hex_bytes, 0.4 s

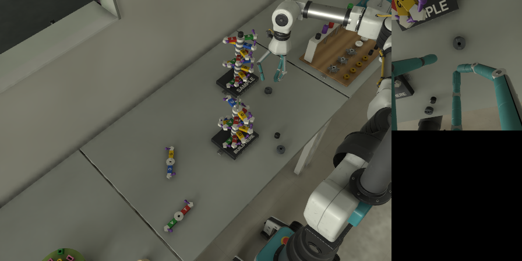R 271 1063 941, 0 99 -13, 100 0 -7, 27, tips 0 -47 199, 6 4 199, -6 3 199. Base. Camera 1936, -5 84 55, 100 6 0

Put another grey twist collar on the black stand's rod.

8B58129F181881E8AAD97800800800800800800800800800800800800
